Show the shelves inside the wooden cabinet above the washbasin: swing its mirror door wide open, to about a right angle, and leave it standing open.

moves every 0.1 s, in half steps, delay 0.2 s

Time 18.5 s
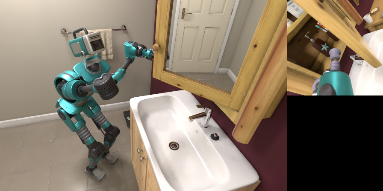C537 R530601457577500437448558437040e467621422

R484500468500514500500
R475500460e478492468
R467500450e464488454
R461500440e458498443
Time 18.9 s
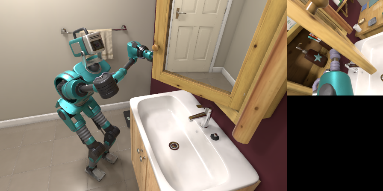C537 R527601450571500430443557442040e465620419

R460500432501496502500e453512434
R461500423501494502500e444518429
R464500418500494500500e435522426
R467498414500492500500e430528430
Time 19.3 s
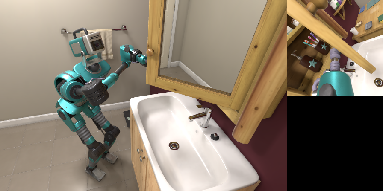C537 R518601435573500432444557440040e454622405

R470500411500492500500e425532436
R473500410502492499500e422532443
R478500410500492500500e423532453
R483500408500492500500e422530460
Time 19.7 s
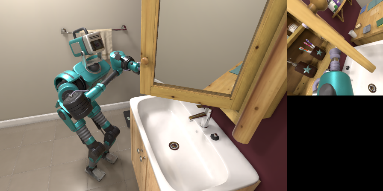C537 R511601415577500436448558437040e437629390

R490500408500492500500
R493500411500494500500
R498500418500494500500
R500500425500492500500
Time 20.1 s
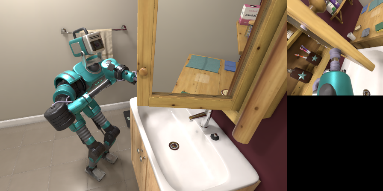C537 R508601393581500441452557434040e422635383

R502502431500494500500
R505500438499494498500e473510495
R508500446e480504497
R506498453500496500500
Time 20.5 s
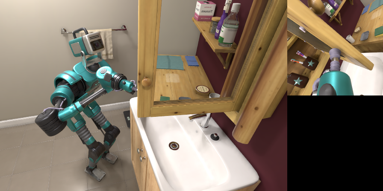C537 R509601380584500445455557432040e414639381

R508500459500496500500
R507502466500496500500
R505500473
R505500479
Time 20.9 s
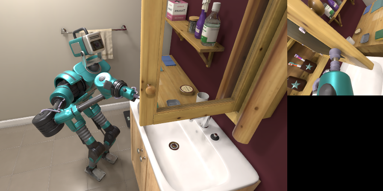C537 R511601370585500448457557430040e413640381

R505500485500498500500
hold
R499500498
R500500500
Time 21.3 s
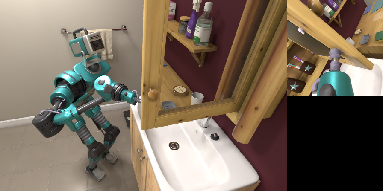C537 R511601367586500448458557430040e413640381

hold
R499500504
R487500522
R474500546
R461500568
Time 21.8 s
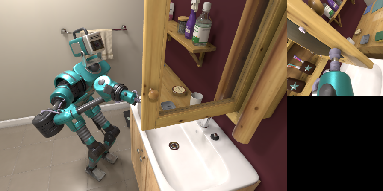C537 R511601368586500448458557430040e412641381

R453500581e475490501
R449500589
R451500586
R461500568
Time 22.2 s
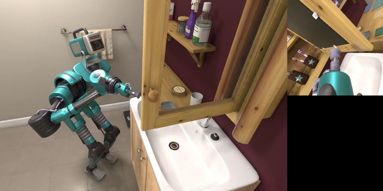C537 R502601383586500448458557430040e407639381

R474500546
R487500524
hold
hold
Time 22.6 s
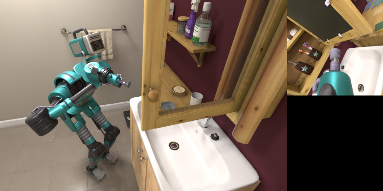C537 R494601397586500448458557430040e407638381

hold
hold
hold
hold
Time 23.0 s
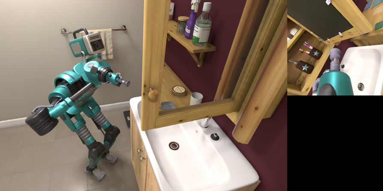C537 R494601397586500448458557430040e407638381

hold
hold
hold
hold
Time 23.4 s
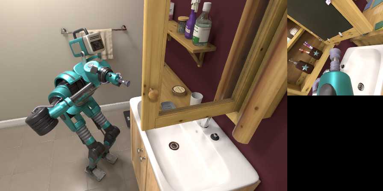C537 R494601397586500448458557430040e407638381

done
